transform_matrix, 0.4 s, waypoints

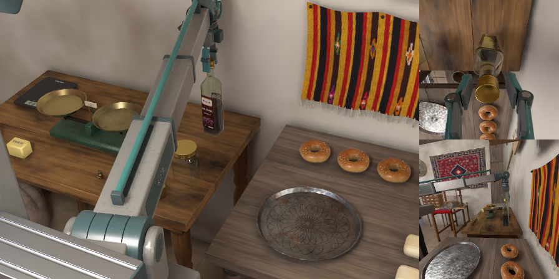R 951 237 275, 0 -1 -100, 100 5 0, 49. Camera -529 -526 1202, 71 37 -60, 43 -90 -5
matrix: -0.053 0.999 0.000 0.951 0.999 0.053 -0.006 0.237 -0.006 0.000 -1.000 0.275; gripper: 0.049

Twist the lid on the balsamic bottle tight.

matrix: -0.052 0.999 0.002 0.950 0.999 0.052 -0.005 0.236 -0.005 0.002 -1.000 0.282; gripper: 0.058
